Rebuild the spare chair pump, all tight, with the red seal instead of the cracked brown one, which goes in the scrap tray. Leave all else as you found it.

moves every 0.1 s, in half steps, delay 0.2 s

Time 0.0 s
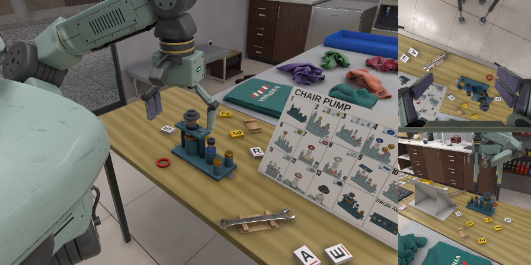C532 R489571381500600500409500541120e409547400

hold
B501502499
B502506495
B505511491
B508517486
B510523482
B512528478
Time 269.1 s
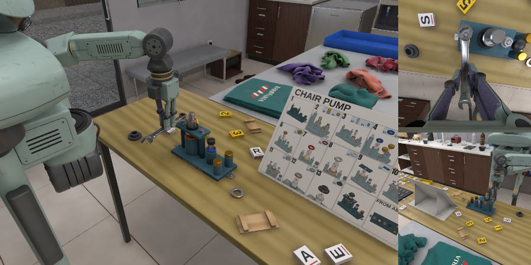C532 R471607442500600501581501442016e382558450

hold
hold
hold
R504502499500492500500e503506507
R507504495498486500500e508510510
R509504494498484500500e512510512
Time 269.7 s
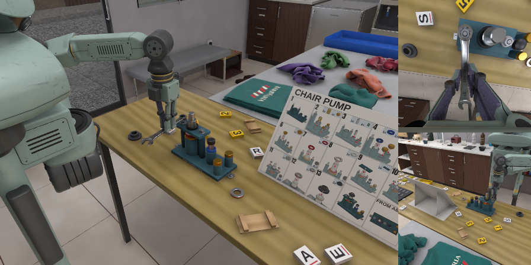C532 R471609442500600500582500442016e382559450

R509502496500484500500e512508510
Re509506508
R502502498
hold
R500502500
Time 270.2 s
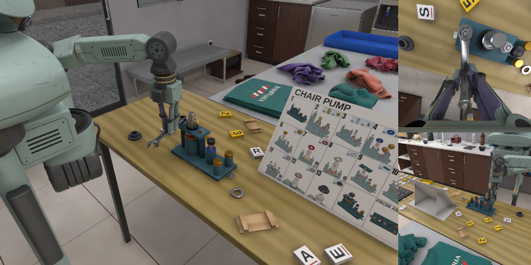C532 R473609441500600500588500452016e384561453

R498502500
hold
R500500500
R502502500
hold
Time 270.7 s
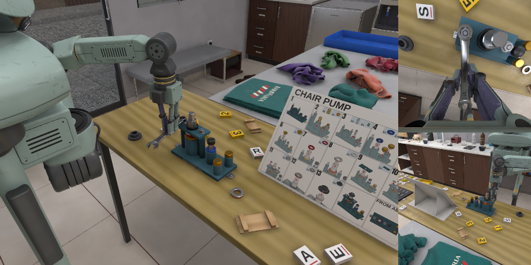C532 R473610440500600500588500452016e384561453

R500500502
R500500502
R500500500
hold
R500500500
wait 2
R500504500
R498506502
R493504505500512500500
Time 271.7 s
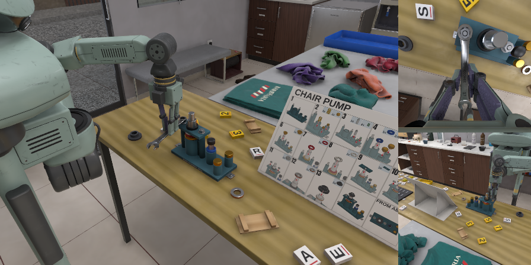C532 R473610440500600500588500452016e384561453

R486502510500524500500
R483500513500530500500
R483500515500532502500
R483500517500532502500
R485500517500532500500
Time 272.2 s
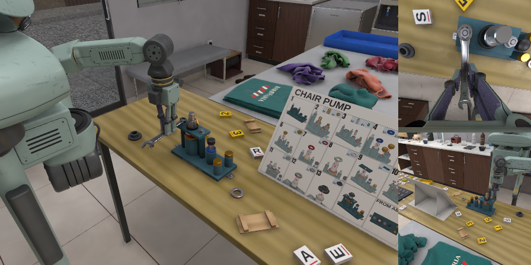C532 R471611442501600500580500440016e382565454

R485502517500532500500e485508493
R486500518502530500500e482492486
R488500520502532500500e485498491
R488500520502532500500e491508496
R490500522502532500500e489502494
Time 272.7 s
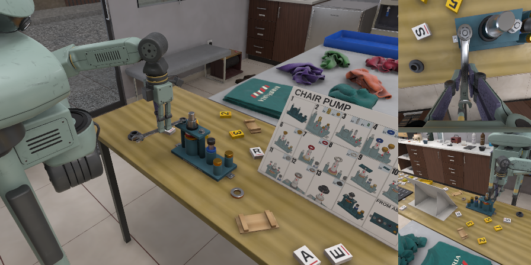C532 R467611446500600500559499419016e378569453

R492500521502532500500e488488488
R492500523502532500500e491494492
R494502523502534500500e494506499
R493502525502534500500e494502497
R496502524502532500500e493490493
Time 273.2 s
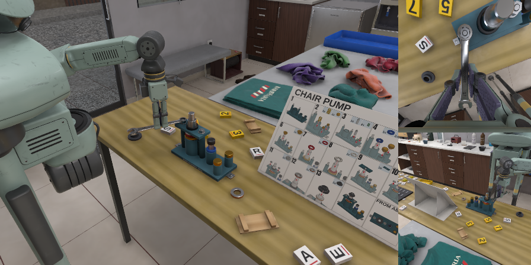C532 R464611451500600499534499406016e376569451

R497500516502520500500e495488493
Re499492496
hold
hold
R500502512502514498500
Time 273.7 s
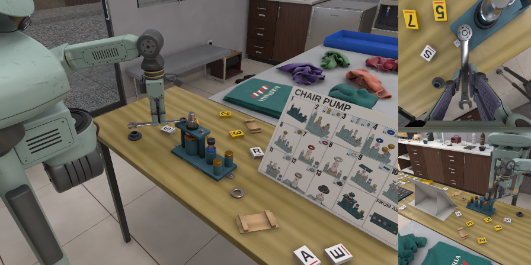C532 R463611455500600499515499401016e375568450

R499502518502524498500
R500500522502528500500
R500500522502528500500e500498500
R502502523502530498500e498482491
R502502523502530498500e497488493
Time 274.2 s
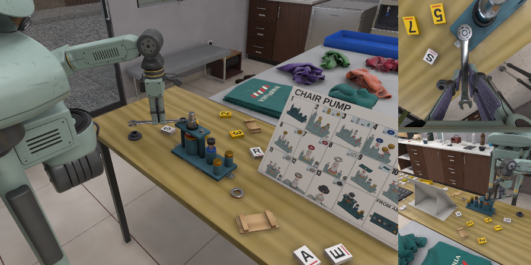C532 R463611457500600499503499400016e375570451

R504500523502528498500
R504500523502528498500
R503502517502520498500
hold
hold
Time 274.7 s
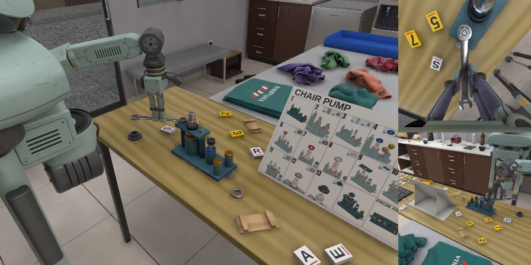C532 R463611461500600499482499402016e376569451

R500500500502496500500
R499500496502488500500
R499492496502488498500
R500482498500492500500
R502472500500490500500
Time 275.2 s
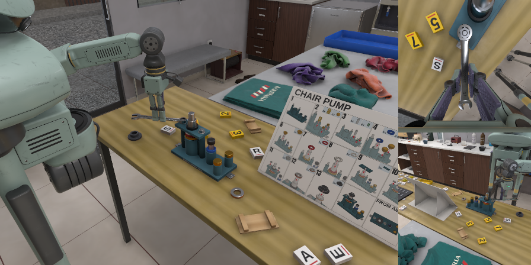C532 R463611461500600500480500402016e376569451

R504466499500484500500
R513464494500474500500
R522464490500466500500
R533470488500462500500
R537476485500460500500e535474509
